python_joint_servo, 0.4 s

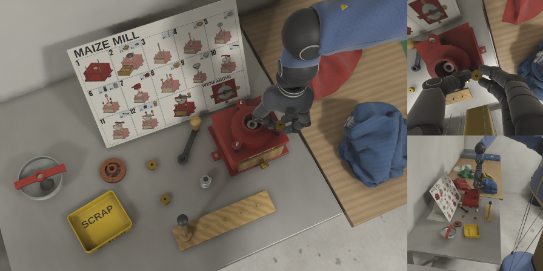R joints 105 56 -121 125 -70 -4 -84, 589 -330 141, 0 1 -100, -50 -87 -1, 14, tips 0 -19 176, 15 17 177, -15 18 177. Torso joints 774. Base. Camera 249 66 1213, 35 -19 -92, -50 -86 -1
arm.servo_j([1.829, 0.982, -2.106, 2.186, -1.225, -0.067, -1.463])
arm.gripper.move(0.014)
arm.move_thumb(0.000, -0.019, 0.176)
arm.move_index(0.015, 0.017, 0.177)
arm.move_middle(-0.015, 0.018, 0.177)
torso.move(0.774)
base.move(0.000, 0.000, 0.000)

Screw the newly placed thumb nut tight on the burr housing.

arm.servo_j([1.799, 0.988, -2.065, 2.182, -1.255, -0.071, -0.683])
arm.gripper.move(0.000)
arm.move_thumb(0.000, -0.008, 0.171)
arm.move_index(0.015, 0.010, 0.174)
arm.move_middle(-0.015, 0.011, 0.175)
